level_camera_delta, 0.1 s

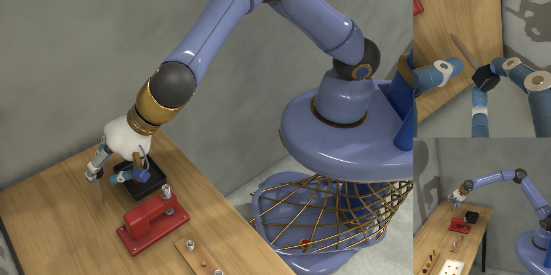R -213 571 435, -62 77 -12, -78 -60 18, 33, tips 0 -31 147, 20 7 150, -20 8 151. Camera 771, 0 74 68, 100 0 0

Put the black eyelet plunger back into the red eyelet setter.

R547482498510491501485t500500500i486498495m514497495
